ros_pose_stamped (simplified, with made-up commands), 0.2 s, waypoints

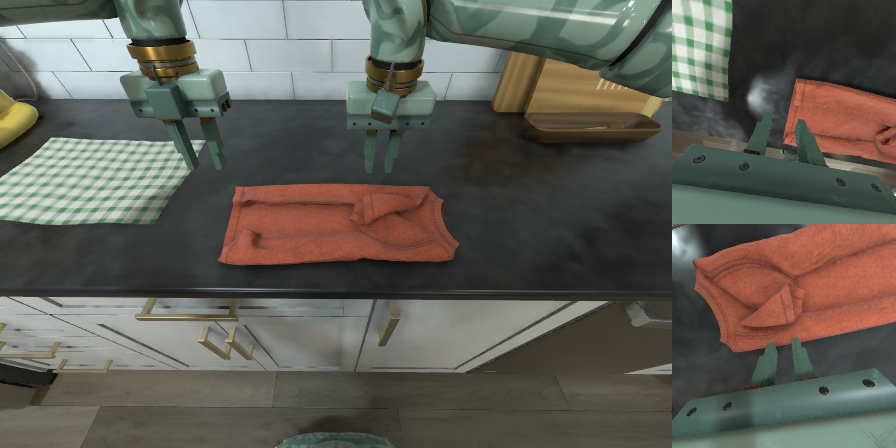R 538 -71 250, 0 0 -100, 0 100 0, 21. L 523 204 267, -14 0 -99, 0 -100 0, 33. Base. Head 0 50. Camera 193 0 508, 64 0 -77, 0 -100 0
right_pose: {position: {x: 0.5375, y: -0.0708, z: 0.2498}, orientation: {x: 0.000, y: -1.000, z: 0.002, w: 0.002}}
right_gripper: {position: 0.0212}
left_pose: {position: {x: 0.5231, y: 0.2042, z: 0.2669}, orientation: {x: 0.997, y: 0.001, z: -0.073, w: 0.002}}
left_gripper: {position: 0.0327}
base: {forward: 0.0000, left: 0.0000, turn_left: 0.000}
head: {pan: 0.000, tilt: 0.873}

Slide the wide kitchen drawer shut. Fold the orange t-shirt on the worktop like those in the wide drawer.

right_pose: {position: {x: 0.5369, y: -0.0710, z: 0.2501}, orientation: {x: 0.000, y: -1.000, z: 0.002, w: 0.002}}
left_pose: {position: {x: 0.5225, y: 0.2040, z: 0.2674}, orientation: {x: 0.997, y: 0.001, z: -0.072, w: 0.002}}
base: {forward: 0.0078, left: -0.0015, turn_left: 0.001}
